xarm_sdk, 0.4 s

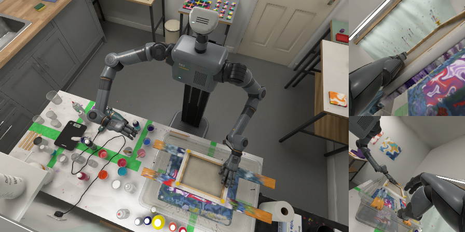R 537 -205 366, 1 63 -77, 1 77 63, 55, tips 17 11 124, 27 82 125, 6 83 125, -16 82 121. L 479 396 190, 46 3 -89, -89 -4 -46, 28, tips 58 -103 73, 33 -143 97, 6 -153 101, -22 -144 97. Base. Camera 804 178 1365, -42 -18 -89, -41 91 1
right.set_servo_cartesian([537.2, -204.5, 366.3, 140.6, 0.0, 179.5])
right.set_gripper_position(485)
right.move_thumb(16.6, 11.1, 123.7)
right.move_index(26.7, 82.0, 125.1)
right.move_middle(5.6, 82.6, 124.9)
right.move_ring(-15.7, 82.0, 121.1)
left.set_servo_cartesian([479.1, 395.9, 190.4, -152.5, 0.4, -86.9])
left.set_gripper_position(251)
left.move_thumb(58.0, -103.1, 73.5)
left.move_index(33.3, -142.7, 97.0)
left.move_middle(5.6, -153.1, 101.2)
left.move_ring(-21.9, -144.3, 97.2)
base.move(0.0, 0.0, 0.0)

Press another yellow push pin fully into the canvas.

right.set_servo_cartesian([539.2, -202.6, 365.7, 140.7, -0.2, 179.5])
right.move_thumb(16.5, 10.6, 123.6)
right.move_index(26.4, 81.9, 125.0)
right.move_middle(5.6, 82.8, 124.8)
left.set_servo_cartesian([478.0, 397.7, 179.4, -151.9, 0.2, -86.5])
left.set_gripper_position(253)
left.move_index(33.3, -143.0, 97.0)
left.move_ring(-22.0, -144.7, 96.6)
